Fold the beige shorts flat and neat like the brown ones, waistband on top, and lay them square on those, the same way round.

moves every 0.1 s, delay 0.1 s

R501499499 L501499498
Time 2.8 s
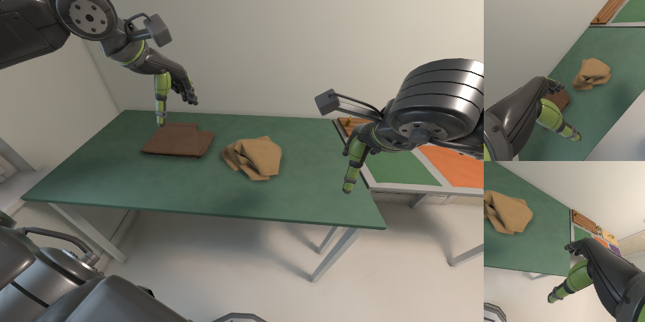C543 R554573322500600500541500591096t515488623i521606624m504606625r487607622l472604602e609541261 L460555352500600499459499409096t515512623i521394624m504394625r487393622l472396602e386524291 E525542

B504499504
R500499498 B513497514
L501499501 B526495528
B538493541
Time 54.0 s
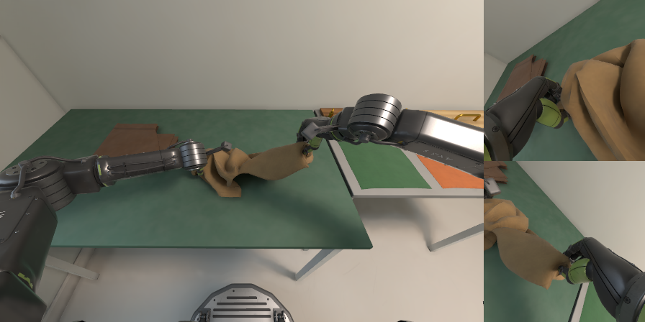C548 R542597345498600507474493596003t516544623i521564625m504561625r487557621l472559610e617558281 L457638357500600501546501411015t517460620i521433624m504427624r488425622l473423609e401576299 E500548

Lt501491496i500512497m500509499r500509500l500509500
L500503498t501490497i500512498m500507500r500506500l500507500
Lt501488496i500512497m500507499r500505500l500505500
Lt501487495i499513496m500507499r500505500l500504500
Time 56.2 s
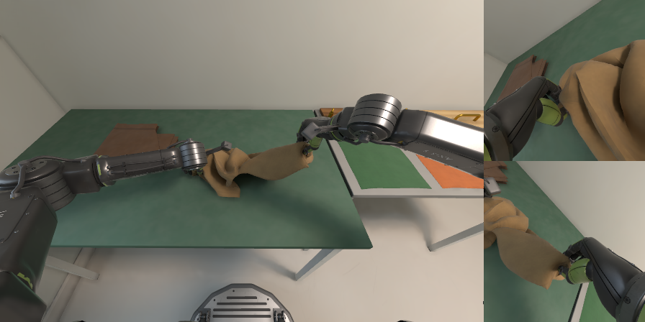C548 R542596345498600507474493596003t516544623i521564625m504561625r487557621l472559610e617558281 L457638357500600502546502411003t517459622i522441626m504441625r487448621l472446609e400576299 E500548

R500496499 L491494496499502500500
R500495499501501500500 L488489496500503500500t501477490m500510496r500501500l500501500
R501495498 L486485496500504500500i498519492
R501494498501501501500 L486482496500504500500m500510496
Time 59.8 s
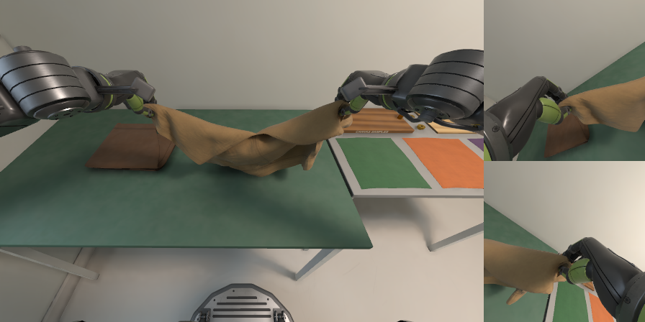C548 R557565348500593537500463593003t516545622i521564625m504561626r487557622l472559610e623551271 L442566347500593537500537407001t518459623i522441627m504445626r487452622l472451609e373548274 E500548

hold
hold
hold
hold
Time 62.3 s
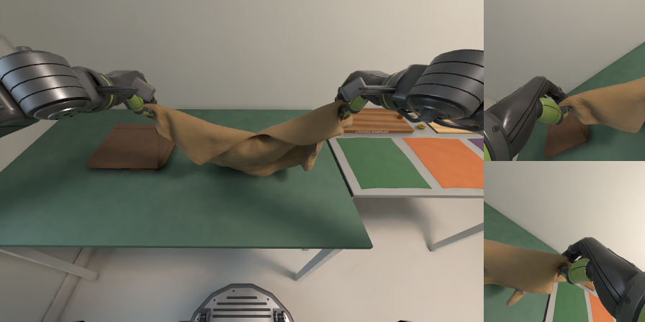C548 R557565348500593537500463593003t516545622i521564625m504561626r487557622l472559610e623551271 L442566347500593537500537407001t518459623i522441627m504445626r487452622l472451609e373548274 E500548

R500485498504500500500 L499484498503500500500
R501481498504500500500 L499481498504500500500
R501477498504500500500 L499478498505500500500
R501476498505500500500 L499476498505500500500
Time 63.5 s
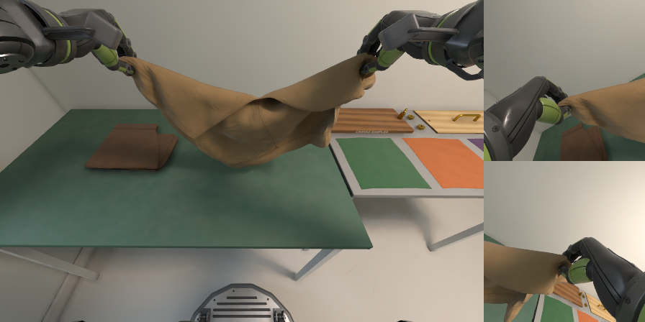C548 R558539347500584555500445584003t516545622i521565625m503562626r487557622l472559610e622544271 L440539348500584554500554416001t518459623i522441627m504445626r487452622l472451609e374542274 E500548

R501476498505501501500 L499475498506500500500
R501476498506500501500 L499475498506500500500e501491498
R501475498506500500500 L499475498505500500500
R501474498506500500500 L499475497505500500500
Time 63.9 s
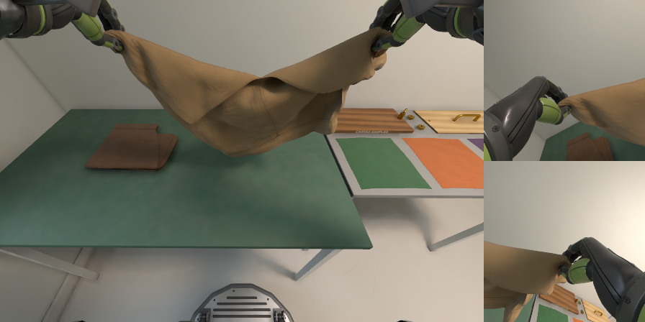C548 R558529347500579561500439579003t516545622i521565625m503562626r487557622l472559610e621542271 L440529348500579561500561421001t518459623i522441627m504445626r487452622l472451609e375539274 E500548

R501475498505500500500 L498475497505500500500
R501476498505500500500 L498476498505500500500
R501477498505500500500 L499477498505500499500
R501480498505500500500 L499479498505500499500
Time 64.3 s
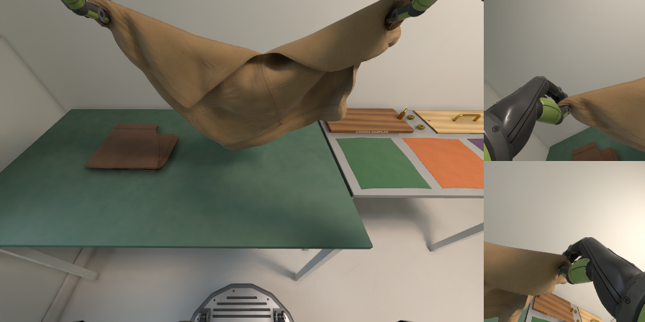C548 R559518347500574567500433574003t516545622i521565625m503562626r487557622l472559610e620539273 L439518347500575566500566425001t518458623i522441627m504444626r487452622l472451609e376536274 E500548

R501484498504500500500 L499484498504500500500
R500488498 L500488498503500500500
R500493498501500500500
hold
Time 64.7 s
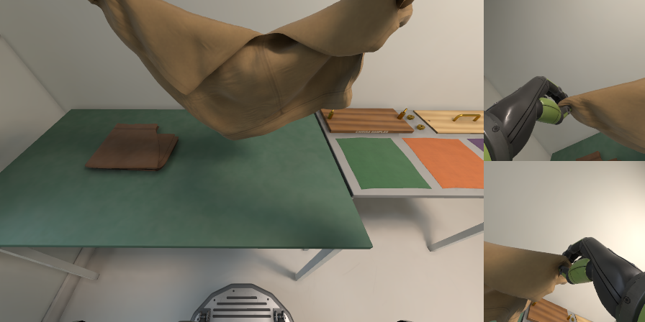C548 R559511347500571570500430571003t516545622i521565626m503562626r487557622l472559610e619537273 L439511348500571570500570429001t518458623i522441627m504444626r487452622l472451609e377534275 E500548

hold
hold
L499498498
hold
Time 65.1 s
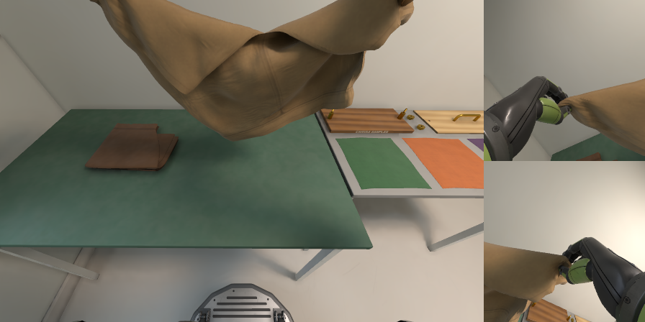C548 R559511347500571571500429571003t516545622i521565626m503562626r487557622l472559610e619537273 L439511348500571570500570429001t518458623i522441627m504444626r487452622l472451609e377534275 E500548

hold
hold
L500499499
hold
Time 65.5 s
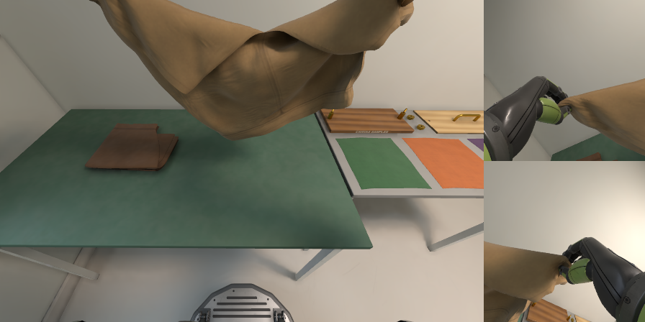C548 R559511347500571571500429571003t516545622i521565626m503562626r487557622l472559610e619537273 L439511347500571571500571429001t518458623i522441627m504444626r487452622l472451609e377534275 E500548

hold
hold
hold
hold
hold
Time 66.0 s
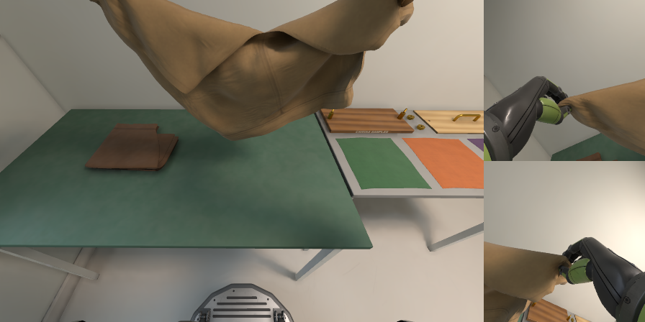C548 R559511347500571571500429571003t516545622i521565626m503562626r487557622l472559610e619537273 L439511348500571570500570429001t518458623i522441627m504444626r487452622l472451609e377534275 E500548

hold
hold
hold
hold
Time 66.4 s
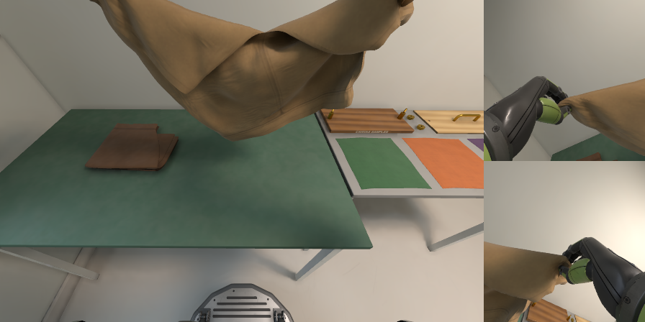C548 R559511347500571571500429571003t516545622i521565626m503562626r487557622l472559610e619537273 L439511348500571570500570429001t518458623i522441627m504444626r487452622l472451609e377534275 E500548

hold
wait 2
R500502496499500500500 L500501496499500500500
R501506493498500500500 L501503492498500500500
R501511489496500500500 L502506489497500500500
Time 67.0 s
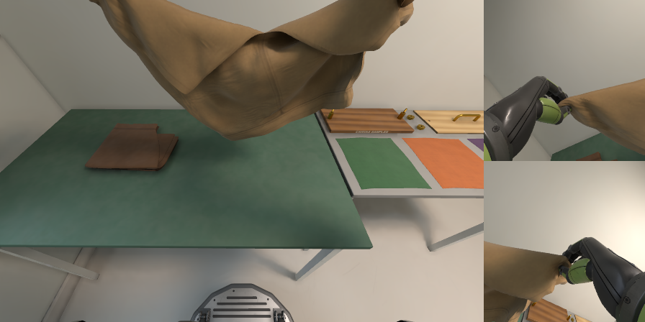C548 R559511347500571570500430571003t516545622i521565626m503562626r487557622l472559610e619537273 L439511347500571570500570429001t518458623i522441627m504444626r487452622l472451609e377534275 E500548

R502515486495499500500 L503508487495500500500
R502518486494499500500 L503510485494500500500
R502520486493499500500 L503511485494500501500
R501520486493499500500 L503513486494500501500
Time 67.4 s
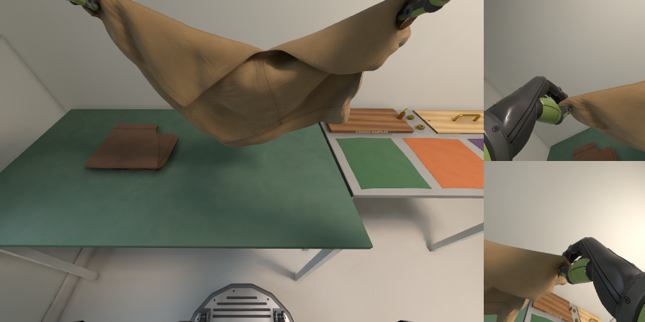C548 R560518342500576565499435576003t516545622i521565625m503562626r487557622l472559610e622539270 L440515342500576565500565424001t518458623i522441627m504444626r487452622l472451609e376534274 E500548

R501520486493499500500 L503513487493500500500
R501521487492499500500 L503514487493500500500e499497496
R502521489492499500500 L503514488493500500500
R501521490492499500500 L502514489493500500500
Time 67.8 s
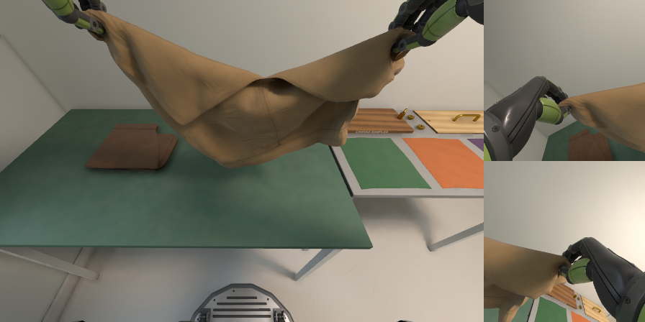C548 R561528336499583556498444583003t516545622i521565625m503562626r487557622l472559610e624542266 L442522336500582557500557418001t518459623i522441627m504444626r487452622l472451609e376533273 E500548

R501521490493499500500 L502514490494500500500
R501521491493499499500e504502490 L502515491494500500500
R501521492492499499500 L502515492493500499500
R500521493492498500500 L501516493493500500500
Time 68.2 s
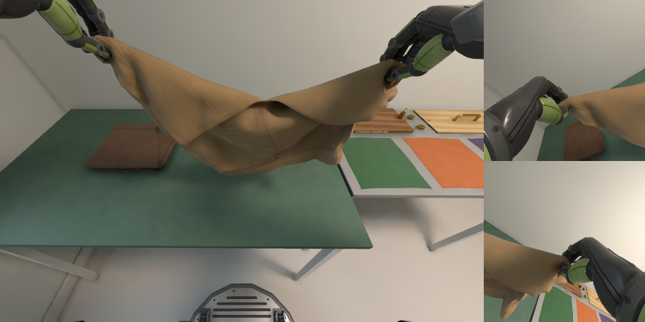C548 R561538332499589546496454589003t516545622i521564625m503561626r487557622l472559610e626544262 L443529332500587549500549413001t518459623i522441627m504445626r487452622l472451609e376533273 E500548

R501522494493499500500 L501516493493500500500
R501522495493499500500 L501516494493500500500
R500521496493499500500 L501516496493500500500
R500522497492499500500 L501517497494500500500
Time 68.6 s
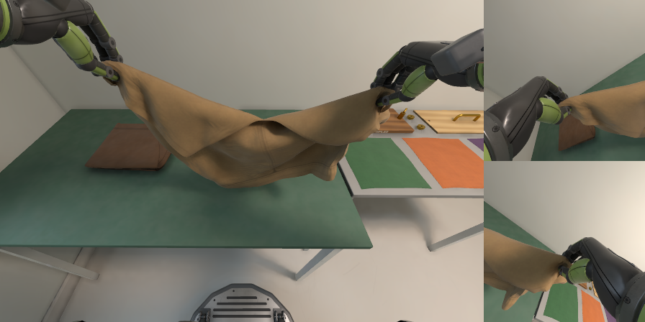C548 R562549329498593536494464593003t516545622i521564625m504561626r487557622l472559610e627546259 L444536329500592539500539408001t518459623i522441627m504445626r487452622l472451609e375535273 E500548

R500521497492499500500m501490496 L500517497494500500500
R500522498493499500500 L500517498493500500500
R500522499494499499500 L500517499493500500500
R500523500495498499500 L500518500
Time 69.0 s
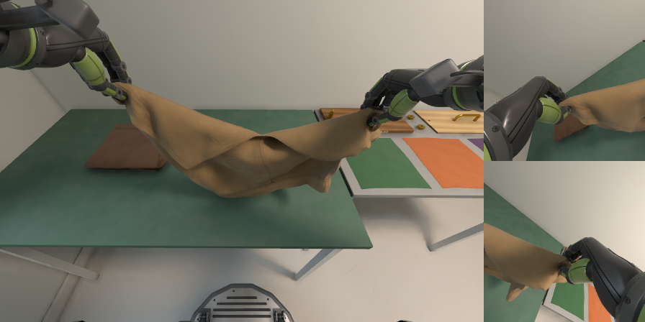C548 R562559328498597525493475597003t516545622i521564625m504561625r487557622l472559610e628548258 L444545328499596530500530404001t518459623i522441627m504445626r487452622l472451609e375537274 E500548

R500523500 L499520501498500500500
R500524501499499500500 L499520501498500500500t501474487
R500525502499499500500 L500521502
R500525502499498500500 L500522503499500500500e497507497
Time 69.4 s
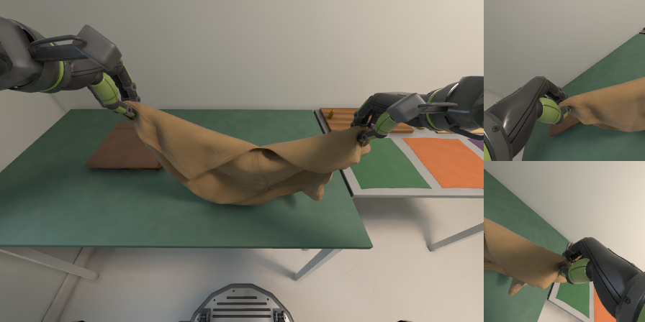C548 R562570328498598520490480597003t517545622i521564625m504561625r487557622l472559610e628551257 L444554328499597525500525403001t518459623i522442627m504445626r487452622l472451609e374540274 E500548

R500524503 L499522503498500499500
R499523504499499500500 L500521504
R499522504499499500500 L500521505499500500500
R500520505500498500500 L499520505
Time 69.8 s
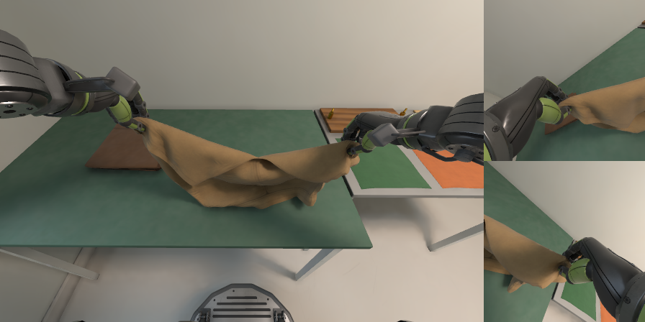C548 R562582330498598519488481598003t517545622i521564625m504561625r487557622l472559610e629554255 L444564330500597522500522403001t518459623i522442627m504445626r487452622l472451609e373544273 E500548

R501518506 L499518506
R501517507 L500517508
R500516509502499501500 L500517510501500500500
R500515512 L500516513
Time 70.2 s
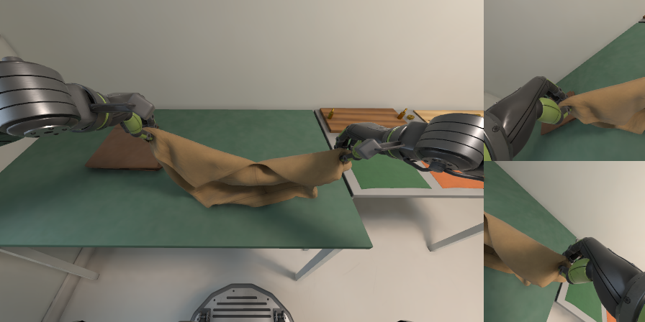C548 R562591333498598518486481597003t517545622i521564625m504561625r487557622l472559610e629556255 L444573333500598522500522402001t518459623i522442627m504445626r487452622l472451609e373548273 E500548

R501514514502499500500 L501515516502500500500
R501514516503499500500 L501515518
R502513518 L501515520502500500500
R502512519502500501500 L501514521e505504508
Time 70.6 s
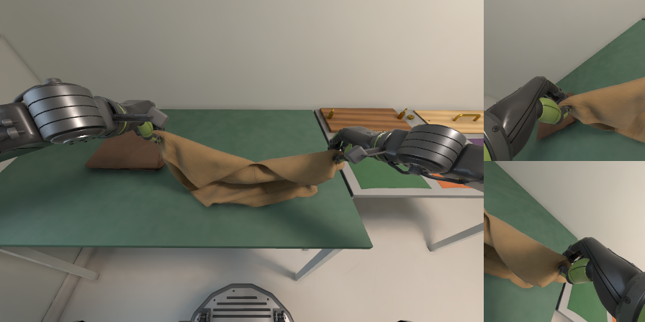C548 R562598339497598522485478596003t517545622i521564625m504561625r487557622l472559610e628558257 L444580340500597523500523403001t518459623i522442627m504445626r487452622l472451609e374552275 E500548

R501512519503500501500 L500513521502500500500
R501512519503499500500 L500513521
R501511518502499500500e496503511 L501514521502500500500
R501510518502499500500e496502511 L500514521
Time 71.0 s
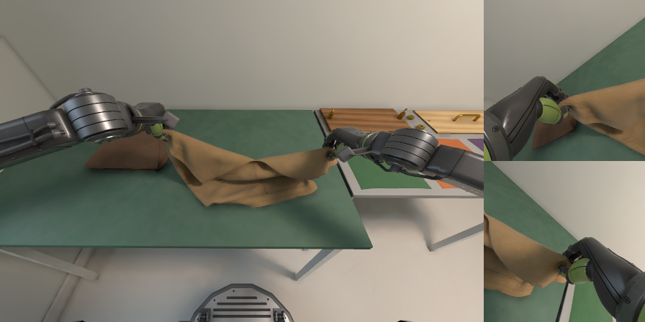C548 R563604348496597525484475595003t517545622i521564625m504561625r487557622l472559610e627561262 L445588350499597525500525403001t518459623i522442627m504445626r487452622l472451609e376555279 E500548

R501509517503500500500 L500514519502500499500
R501510516503500500500 L500514518503500499500
R500510515503499501500 L500513518503500500500
R500510515503499501500 L499513518503499500500
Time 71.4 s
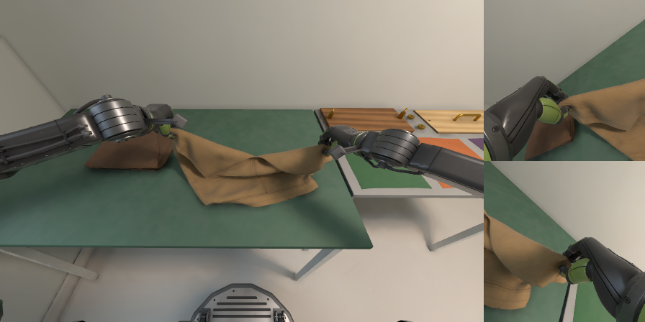C548 R563609357495596528483472594003t517545622i521564625m504561625r487557622l472559610e625562266 L445594359500596528500528404001t518459623i522442627m504445626r487452622l472451609e378558282 E500548

R500510514503500500500 L499514518503500500500
R500509514503500500500 L500514518503500500500e506505507
R499508515503499501500 L499514518503500500500
R500508515503499501500 L500512518503500500500
